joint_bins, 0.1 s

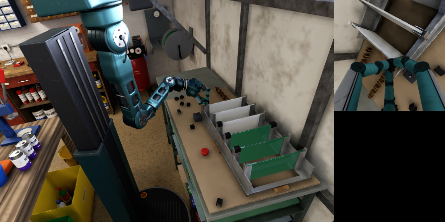R joints -57 -4 107 -61 -52 -119, 420 274 164, 59 13 -80, -78 -17 -60, 14, tips 0 -10 148, 16 9 152, -15 9 151. Torso joints 829. Base. Camera 307 -666 766, -10 82 -57, 99 3 -14

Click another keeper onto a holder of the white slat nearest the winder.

128 128 125 126 129 132 0 128 128 128 128 128 128 128 128 128 128 128 128 128
